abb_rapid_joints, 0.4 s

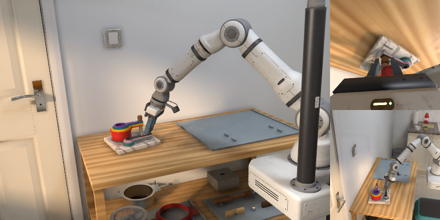R joints -40 39 91 7 28 -14, 568 446 73, 26 29 -92, -75 67 0, 33. Torso joints 404. Base. Camera -833 854 571, 91 -32 -27, -34 -94 -6
MoveAbsJ [-40.2,38.6,90.6,7.1,28.2,-13.6], vmax, fine, tool0;
g_MoveTo 33.0;
Set_torso [403.7];
Set_base [0.0,0.0,0.0];

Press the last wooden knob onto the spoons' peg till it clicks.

MoveAbsJ [-40.3,37.8,89.3,6.5,30.3,-13.0], vmax, fine, tool0;
Set_base [-0.1,0.0,0.0];
